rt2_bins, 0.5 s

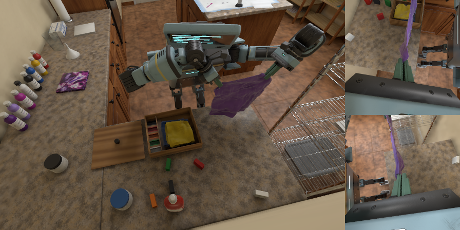R 432 4 1220, 10 58 -81, 99 -1 12, 1. L 424 244 1205, 10 -58 -81, -99 1 -12, 3. Base. Camera 933 -282 1763, -57 7 -82, 19 98 -5

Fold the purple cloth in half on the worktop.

0 135 128 98 119 132 125 255 135 128 99 138 132 129 248 128 128 128
